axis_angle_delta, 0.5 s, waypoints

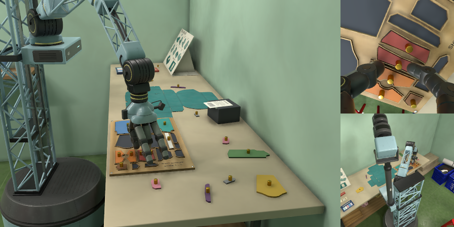R 562 -646 36, 0 -1 -100, 53 -85 0, 35, tips 0 -33 175, 30 118 162, 0 26 178, -30 119 162. Base. Camera 649 -1738 582, 2 93 -36, 100 -2 0

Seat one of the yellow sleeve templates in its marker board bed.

position: -0.6 18.3 2.2; rotation: -0.01 -0.02 1.00 8.8; gripper: 3.0; thumb: 0.0 0.4 0.0; index: 0.0 0.6 -0.4; middle: 0.0 0.0 0.0; ring: 0.0 0.6 -0.6
base: 0.0 0.0 0.0
